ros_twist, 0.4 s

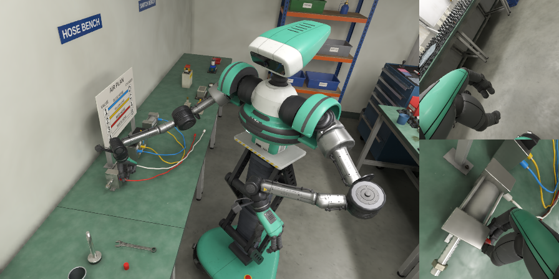R 516 -410 58, 24 28 -93, -72 -59 -36, 3, tips 14 36 123, 24 58 126, 6 50 125, -10 42 56, -22 42 51. L 309 300 173, 0 0 -100, 5 -100 0, 32, tips 15 -23 124, 24 -71 125, 6 -71 125, -10 -40 66, -22 -39 59. Base. Camera 869 597 992, -55 -62 -56, -77 63 6

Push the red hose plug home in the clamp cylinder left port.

right_twist: {linear: {x: -0.015, y: 0.016, z: -0.001}, angular: {x: 0.00, y: 0.00, z: 0.00}}
right_gripper: {position: 0.000}
right_thumb: {thumb_x: 0.000, thumb_y: 0.000, thumb_z: 0.000}
right_index: {index_x: 0.000, index_y: 0.000, index_z: 0.000}
right_middle: {middle_x: 0.000, middle_y: 0.000, middle_z: 0.000}
right_ring: {ring_x: 0.000, ring_y: 0.000, ring_z: 0.000}
right_little: {little_x: 0.000, little_y: 0.000, little_z: 0.000}
left_twist: {linear: {x: 0.000, y: 0.000, z: 0.000}, angular: {x: 0.00, y: 0.00, z: 0.00}}
left_gripper: {position: 0.032}
left_thumb: {thumb_x: 0.000, thumb_y: 0.000, thumb_z: 0.000}
left_index: {index_x: 0.000, index_y: 0.000, index_z: 0.000}
left_middle: {middle_x: 0.000, middle_y: 0.000, middle_z: 0.000}
left_ring: {ring_x: 0.000, ring_y: 0.000, ring_z: 0.000}
left_little: {little_x: 0.000, little_y: 0.000, little_z: 0.000}
cmd_vel: {linear: {x: 0.000, y: 0.000}, angular: {z: 0.000}}
